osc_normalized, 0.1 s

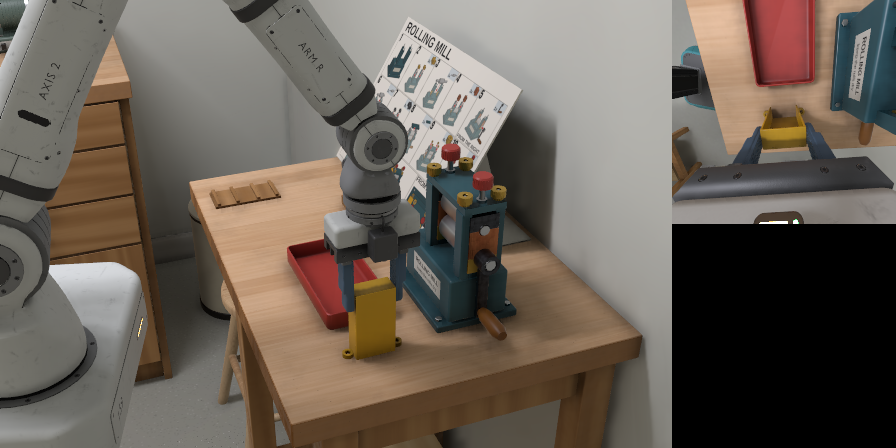R 479 93 940, 0 0 -100, 96 29 0, 56. Base. Camera 396 -794 1551, 4 87 -49, 100 -6 -3

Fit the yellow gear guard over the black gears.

[0.000, 0.000, 0.000, 0.000, 0.000, 0.000, 0.17, 0.000, 0.000, 0.000]
